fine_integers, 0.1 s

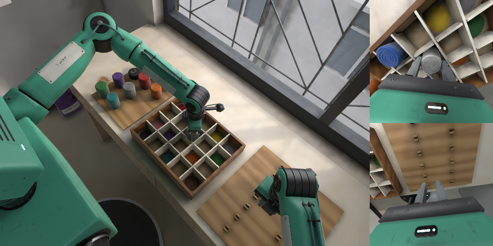R 502 -382 189, 0 0 -100, 1 -100 0, 25. L 578 -1 70, 0 0 -100, -71 -71 0, 52. Base. Camera 191 -337 935, 38 38 -85, 73 -68 2
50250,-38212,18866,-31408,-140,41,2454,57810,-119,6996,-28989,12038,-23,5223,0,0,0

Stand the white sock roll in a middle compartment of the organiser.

50263,-38185,18870,-31417,-142,42,2454,57841,-131,6911,-28986,12037,-1,6423,0,-4,-2
